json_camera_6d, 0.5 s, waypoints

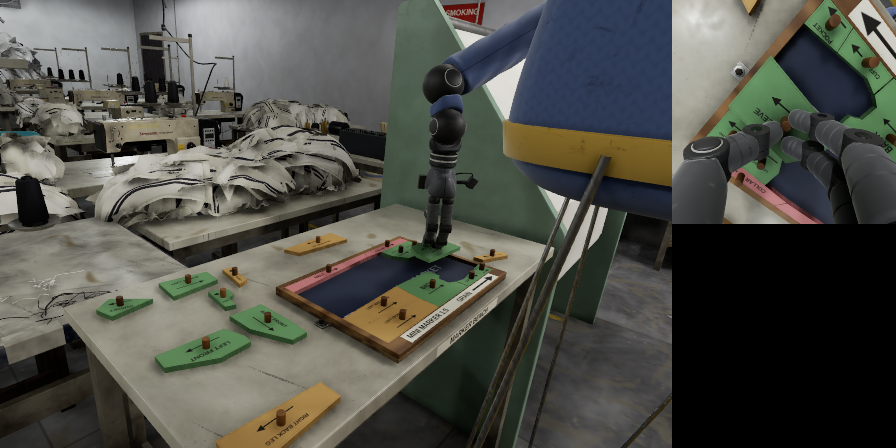R 233 34 1005, -5 94 34, -5 34 -94, 1, tips 0 -13 176, 15 14 179, -15 8 177. Base. Camera 427, 5 -94 -33
{"arm": {"position": [0.233, 0.034, 1.005], "rotation": [0.998, 0.062, -0.027, -0.046, 0.335, -0.941], "gripper": 0.001, "thumb": [0.000, -0.013, 0.176], "index": [0.015, 0.014, 0.179], "middle": [-0.015, 0.008, 0.177]}, "base": [0.000, 0.000, 0.000]}

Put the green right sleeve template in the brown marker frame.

{"arm": {"position": [0.232, 0.046, 1.008], "rotation": [0.997, 0.067, -0.035, -0.055, 0.329, -0.943], "gripper": 0.000, "thumb": [0.000, -0.010, 0.175], "index": [0.015, 0.009, 0.176], "middle": [-0.015, 0.007, 0.177]}, "base": [0.000, 0.000, 0.000]}
